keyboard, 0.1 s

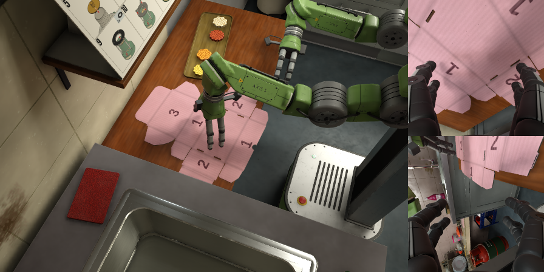R 261 920 788, -26 44 -86, 12 90 42, 95, tips 18 -55 147, 18 56 147, -18 56 147, -18 -56 147. L 15 950 625, -8 100 -3, 31 0 -95, 126, tips 18 74 147, 18 -73 147, -18 -73 147, -18 74 147. Base. Camera 1831, 0 85 53, 100 0 0

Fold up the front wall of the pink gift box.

R> f1 x1 L> a9 f2 w5
